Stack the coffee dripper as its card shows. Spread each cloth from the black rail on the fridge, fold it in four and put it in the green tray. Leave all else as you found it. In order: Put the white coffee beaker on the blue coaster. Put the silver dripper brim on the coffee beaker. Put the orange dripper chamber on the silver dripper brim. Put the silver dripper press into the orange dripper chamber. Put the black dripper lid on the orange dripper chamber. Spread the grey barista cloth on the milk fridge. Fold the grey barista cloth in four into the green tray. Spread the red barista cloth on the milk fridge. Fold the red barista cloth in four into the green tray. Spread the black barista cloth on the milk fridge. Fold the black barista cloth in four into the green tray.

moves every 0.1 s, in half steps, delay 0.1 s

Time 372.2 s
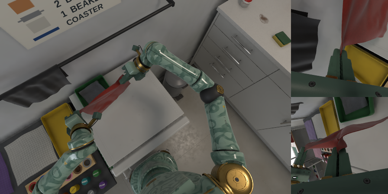C572 R473662320432569475558571540002e570649301 L426664285457564563537577447002e407654198

hold
hold
hold
hold
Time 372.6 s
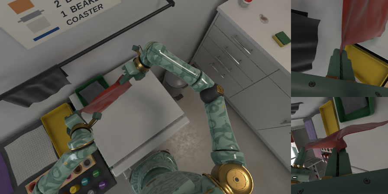C572 R473662320432569475558571540002e570649301 L426664285457564563537577447002e407654198

hold
hold
hold
hold
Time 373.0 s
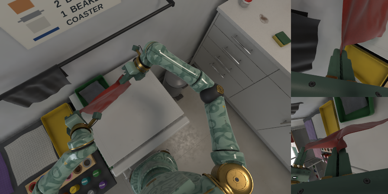C572 R473662320432569475558571540002e570649301 L426664285457564563537577447002e407654198

hold
hold
hold
hold
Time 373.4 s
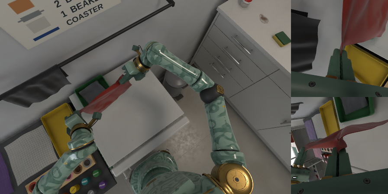C572 R473662320432569475558571540002e570649301 L426664285457564563537577447002e407654198

hold
hold
hold
hold
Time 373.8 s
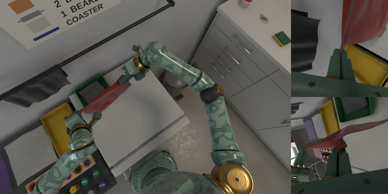C572 R473662320432569475558571540002e570649301 L426664285457564563537577447002e407654198

hold
hold
R498510507 L493508505
R494524513502498499500 L486522514
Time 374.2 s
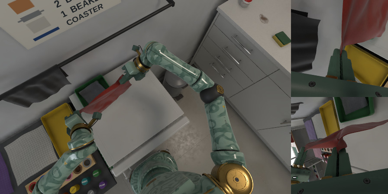C572 R472663320432569475558571540002e569650301 L425665286457564563537577447002e407655198

R490540519501498497500 L482536521
R491550522503500497500 L480546522
R494558517505502496500 L484554514501500502500
R499560509507504495500 L491558505
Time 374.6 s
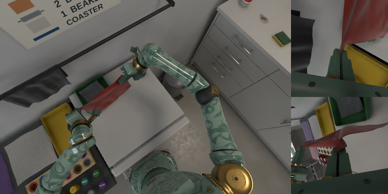C572 R470674324434571476559569541002e565654300 L422675290457564563536576447002e408660197

R508560497509506497500 L502560493500500500500
R517560488509506497500 L508560482497500499500
R522558479509504497500 L515558471495500498500e497524480
R526554473508504497500 L517556466e496522478
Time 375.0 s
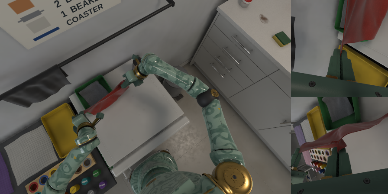C572 R472687322434573482562566543002e571661298 L423688287458566562537575445002e409666194

R528552466505502496500 L521554463497498499500
R527550463504500494500 L526552461497500497500
R527548463 L525550459497500497500
R529548462503500497500 L525550459
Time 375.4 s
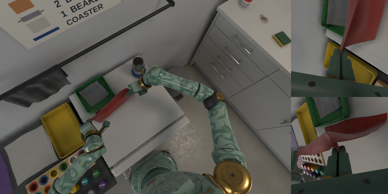C572 R478698315437576486564562545002e580666296 L428700279458568561538574444002e408673188

R528548460503500497500 L526548461497500499500
R528546460502498495500 L528548460
R528544460501498496500 L527546458497500499500
R530544459501498496500 L527546456497500499500
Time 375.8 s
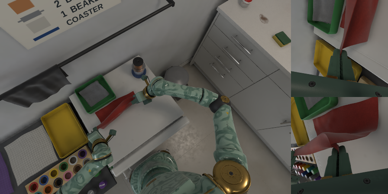C572 R485709306439578487566559546002e588669293 L434711270459569560539572443002e410679183

R530542455498496494500 L529542456497500499500
R532540454496496495500 L530540455497500499500
R532540454496496495500 L532540452497500499500e507522478
R532538454496496495500 L532538452497500499500
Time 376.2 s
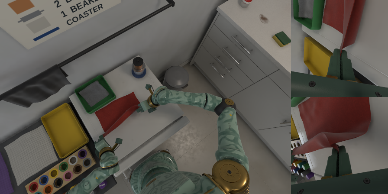C572 R492719296442580484567558546002e594672290 L441720260460570559540571442002e411685178

R532538452496494495500 L530536453496500499500
R533536452494494496500 L532536452
R532530454494496496500 L530530453497498499500
R531524457496496495500 L529524456
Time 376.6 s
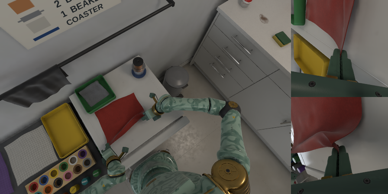C572 R499727286445581479567558546002e600673287 L448728250460572557540570441002e414691173

R528518460497496497500 L528520460497500499500
R524514466497496497500 L522514467497500499500e506510487
R518510474 L516508475
R513506483497498499500 L510506481
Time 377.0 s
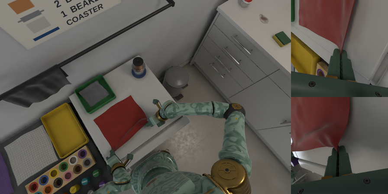C572 R504730278448582476567557547002e604673285 L453731243461573556541569440002e416694169

R507502489 L507504491
hold
hold
hold
L499498498
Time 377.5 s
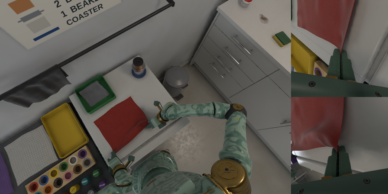C572 R505730277448581474567558547002e605673285 L454732241461573556541568440002e417695169

hold
R505498496
R512500491 L501500497
R517500488
R519500487 L503498497
R517502489 L502498495
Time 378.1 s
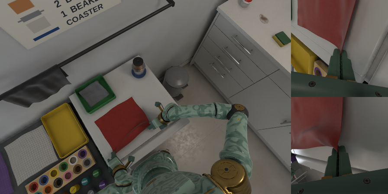C572 R507730275448581474567558547002e608672283 L454732241461573556541569440002e417695168

R516502490502500499511 L501498496500500500511
L499498498
R504496499499500498503 L499496498
R503494501 L501496496
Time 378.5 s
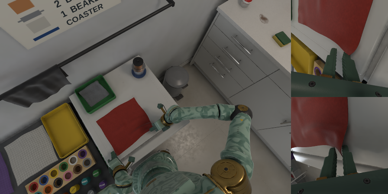C572 R510731273448582475567557547015e609671283 L454731240461573556541569440013e417695168

R506494504500500500500 L504496492
R513492508 L506494487
R519488510 L508494482500500500503
R522482513 L506492481
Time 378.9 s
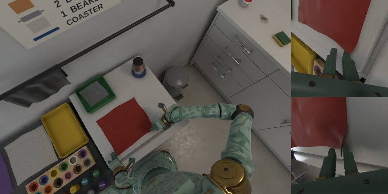C572 R512729275448582475567557547015e612669283 L456730238461573556541568440015e418696166

R523478515 L505490483e498500494
R514486510 L503492490e485482518
Le474464539
R500500500 Le473456548
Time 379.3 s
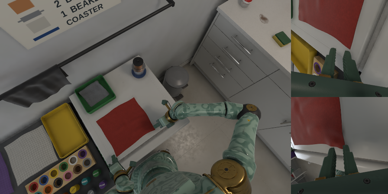C572 R516726277448582475567557547015e614665282 L456729235461573556541569440016e415692170

Le474450552
Le477446555
Le482444556
Le489444557
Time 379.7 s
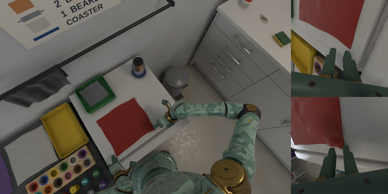C572 R516726277448582475567557547015e614665282 L456729236461573557541569440016e410681181

R503496503502496499504 L501496496497500499503e492454543
R508488510504490499500 L503488490e495480515
R508482516508482497500 L501482491495500498505e495496493
R504484516511474496500 L497482497492500495500
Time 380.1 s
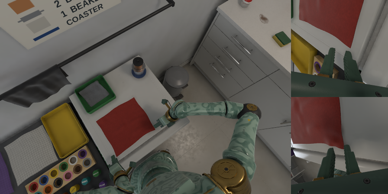C572 R517725279450583474565556552019e614664283 L456727234462574556542568439021e408675186

R498488513511470496504 L494486502488500491500
R497490516513468495500 L494486506487500492500
R497488516513468495503 L493484509486500490504
R497488516513468495500 L493484509486500490500
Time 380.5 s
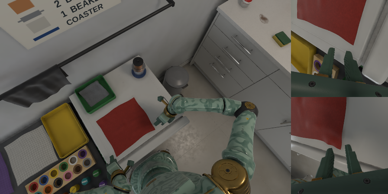C572 R516721283460587471550547573026e609665286 L455723236467582548546558433025e406669186

R497488516513468495500 L493484509487500492500
R495490517513470495500 L493486509488500491500
R491492516513470495503 L492488513488500490504
R487496516513468495500 L490492519488500490500
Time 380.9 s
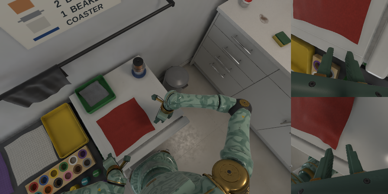C572 R516720286469591472535538586029e603665289 L454721237472587540549549428029e403663186

R480498516513468495500 L487496524488500490500
R478498516513470495500 L487500528486500490500
R478498516513470495500 L486502531487500492500
R480500516513468495500 L486502531488500491500
